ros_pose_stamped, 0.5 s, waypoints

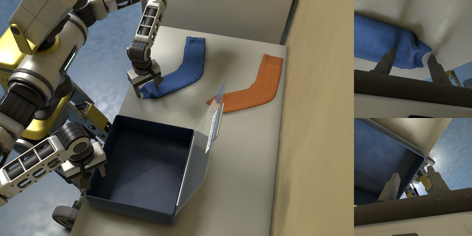R 290 -300 994, 0 0 -100, -71 -71 0, 58. L 297 150 855, 4 5 -100, -69 -72 -7, 66. Base. Camera 654 -687 1953, -16 55 -82, 96 28 0
right_pose: {position: {x: 0.2901, y: -0.2997, z: 0.9937}, orientation: {x: -0.924, y: 0.383, z: 0.001, w: 0.002}}
right_gripper: {position: 0.0582}
left_pose: {position: {x: 0.2972, y: 0.1502, z: 0.8551}, orientation: {x: -0.927, y: 0.374, z: -0.011, w: 0.033}}
left_gripper: {position: 0.0663}
base: {forward: 0.0000, left: 0.0000, turn_left: 0.000}

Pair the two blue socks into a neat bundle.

right_pose: {position: {x: 0.2901, y: -0.2995, z: 0.9936}, orientation: {x: -0.924, y: 0.383, z: 0.001, w: 0.002}}
left_pose: {position: {x: 0.3079, y: 0.1625, z: 0.8516}, orientation: {x: -0.926, y: 0.375, z: -0.015, w: 0.033}}
left_gripper: {position: 0.0312}
base: {forward: -0.0001, left: 0.0000, turn_left: 0.000}
